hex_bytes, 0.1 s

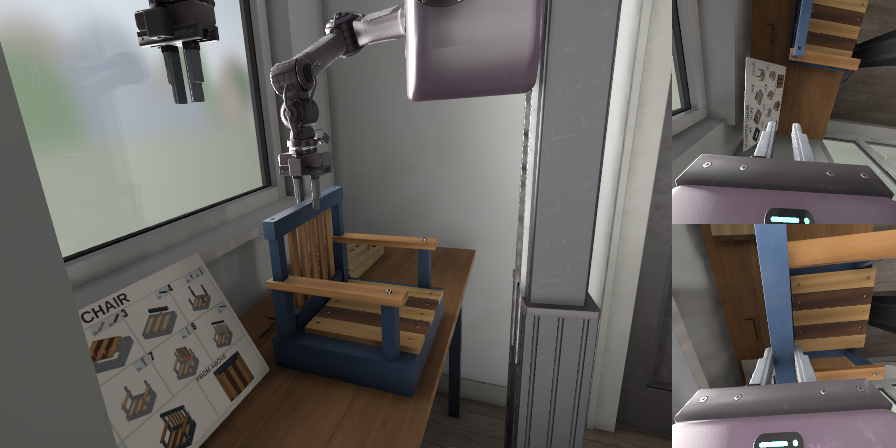R -80 216 903, 0 100 0, 91 0 -41, 28. L -226 -32 640, 0 100 0, 93 0 -36, 22. Base. Camera 546, -2 29 96, 100 7 0

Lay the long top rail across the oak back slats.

8077FB800800800800A38800800800800800800CB9800800800
